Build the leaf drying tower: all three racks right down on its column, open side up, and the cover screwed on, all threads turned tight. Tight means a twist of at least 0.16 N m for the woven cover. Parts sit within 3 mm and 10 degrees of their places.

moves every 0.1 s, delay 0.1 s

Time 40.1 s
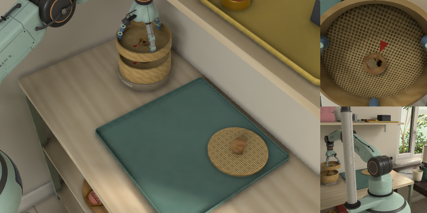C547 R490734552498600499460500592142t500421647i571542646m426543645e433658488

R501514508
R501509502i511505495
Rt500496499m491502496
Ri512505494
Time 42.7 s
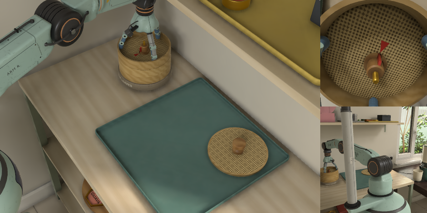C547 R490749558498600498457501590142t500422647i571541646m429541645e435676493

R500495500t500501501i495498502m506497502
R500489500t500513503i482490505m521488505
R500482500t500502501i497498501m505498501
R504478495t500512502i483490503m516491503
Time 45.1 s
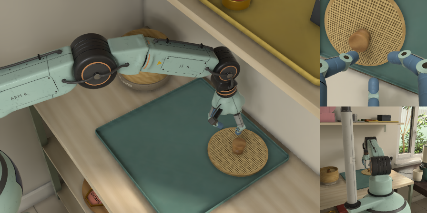C547 R559755470523597502456508590052t500466647i529517646m471517646e463671449

R513505484
R507503492
hold
hold
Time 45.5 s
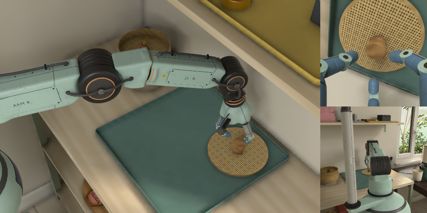C547 R563757465524597502457509590054t500465647i530518647m470517647e465679445

hold
R502509498502500500500
R503518497503500500500
R503522497503500499500
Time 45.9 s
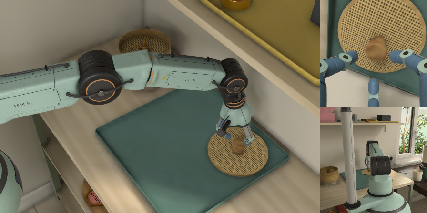C547 R564759464524597504457507590054t500465647i530518647m470517647e465680444

R501520499503500499500t500501500i499499500
R500518500t500507498i491495497m509495497
R499516500500500501500t500505500i496497500m504498500
R493510499499499504500t500506498i492496498m508496498
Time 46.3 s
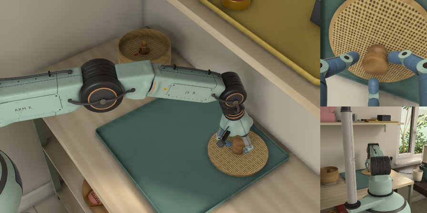C547 R564768464524597506457505590046t500469646i526515646m474515645e466685443

R487504497498500506500t500516494i481489492m519489492
R483499496498500508500t500524489i471483483m529483483
R483498496498500508500t500516494i482490491m519488490
R483499495498500508500t500509497i491495496m510492496
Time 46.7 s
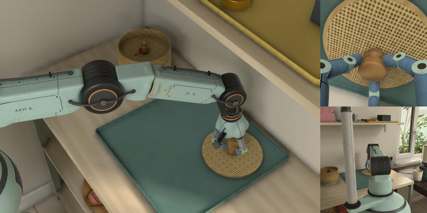C547 R559769462515599504456503590034t500473645i520511644m479514644e466686443

R482499495498500509500t500502500i498500500m502496500
R482499495498500509500t500502500i499500499m500497500
R484499495498500508500t500501500i499500499m499498500
R491498497498500506500t500501500i500500499m499499501
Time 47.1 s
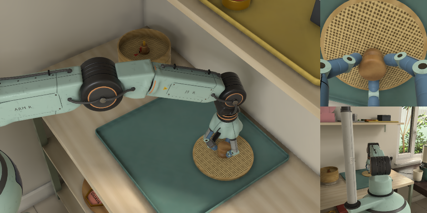C547 R551769460504600501456500590038t500472646i522513645m477513645e466684443

R499498500t500504499i497498499m503497499
R501500501t500515494i484490492m517490492
R500501500t500526488i471483482m530483481
R500500500t500531483i466479474m535480474
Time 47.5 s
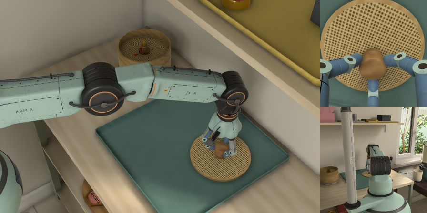C547 R550769460500600500456500590035t500473645i521513644m478512645e466688443

R500499500
R500497500
R500494500
R500489500t500529484
R500485500
